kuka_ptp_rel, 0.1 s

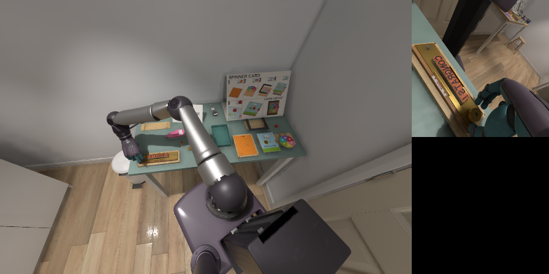R joints 4 83 64 60 -40 93 -131, 507 231 55, 1 2 -100, -100 5 -1, 34, tips 16 22 124, 24 71 125, 6 71 125, -10 40 66, -22 39 60. Torso joints 717. Base. Head -32 56. Camera 4 116 790, 47 -30 -83, -53 -85 0

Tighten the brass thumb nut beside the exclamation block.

PTP_REL {A1 -1.34, A2 0.15, A3 -0.25, A4 -0.14, A5 -2.84, A6 1.50, A7 -4.78}
GRIP(26.3)
SET_thumb({thumb_x -0.5, thumb_y 2.0, thumb_z 0.0})
SET_index({index_x 0.0, index_y -2.0, index_z 0.0})
SET_middle({middle_x 0.0, middle_y -2.0, middle_z 0.0})
